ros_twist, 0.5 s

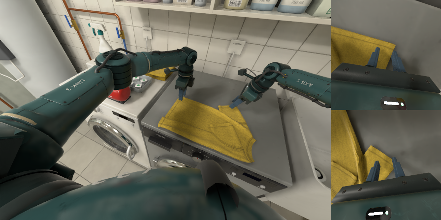R 630 -165 35, 11 32 -94, 94 -34 0, 35. L 610 93 35, 0 0 -100, 99 -15 0, 34. Base. Head 18 47. Camera 105 24 466, 65 21 -74, 31 -95 0

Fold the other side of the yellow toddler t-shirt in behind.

right_twist: {linear: {x: -0.004, y: 0.001, z: -0.025}, angular: {x: 0.00, y: 0.00, z: 0.00}}
right_gripper: {position: 0.035}
left_twist: {linear: {x: -0.002, y: -0.001, z: -0.025}, angular: {x: 0.00, y: 0.00, z: 0.00}}
left_gripper: {position: 0.034}
cmd_vel: {linear: {x: 0.000, y: 0.000}, angular: {z: 0.000}}
head: {pan: 0.00, tilt: 0.00}
